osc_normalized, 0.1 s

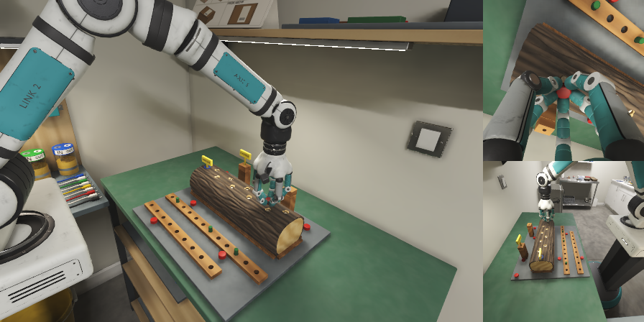R 612 -151 152, 0 0 -100, 41 91 0, 16, tips 0 -16 145, 16 -5 146, 9 13 146, -9 12 146, -15 -5 146. Base. Camera 132 -538 561, 62 66 -43, 74 -67 4

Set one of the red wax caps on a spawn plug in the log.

[0.000, 0.000, 0.000, 0.000, 0.000, 0.000, 0.98, 0.000, 0.000, 0.000, 0.000, 0.000, 0.000, 0.000, 0.000, 0.000, -0.002, 0.007, 0.007, -0.008, 0.003, 0.007, 0.000, 0.000, 0.000]
